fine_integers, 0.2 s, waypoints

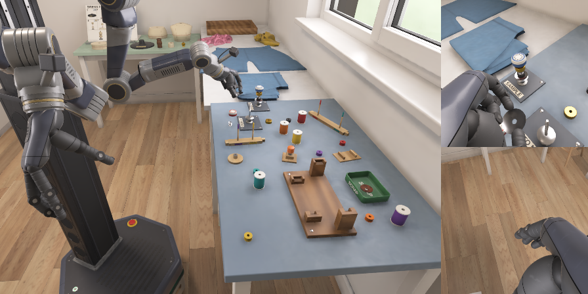R 347 -275 254, 52 20 -83, -15 -94 -32, 96, tips 15 -12 123, 21 106 124, 4 106 125, -13 107 122, -28 104 102. L 368 453 118, 46 5 -89, 10 -99 0, 16, tips 17 -25 106, 17 -68 108, 6 -44 66, -10 -41 60, -21 -41 54. Base. Camera 713 -522 591, -33 75 -57, 92 40 -1
34693,-27453,25442,-27509,3339,-7533,9600,1494,-1204,12306,2111,10565,12424,395,10632,12532,-1255,10668,12163,-2815,10435,10223,36775,45254,11841,-30230,-1509,-7324,1572,1735,-2516,10645,1708,-6803,10778,632,-4374,6624,-1018,-4065,5964,-2148,-4073,5393,0,0,0

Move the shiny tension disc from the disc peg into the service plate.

34716,-27471,25426,-27507,3339,-7531,9600,1492,-1201,12307,2112,10562,12425,393,10631,12533,-1256,10666,12164,-2816,10434,10224,38083,45149,10223,-30319,-1507,-7114,1221,1701,-2693,10540,1715,-6478,10645,629,-4373,6672,-1040,-4084,5959,-2071,-4040,5403,18,-10,0
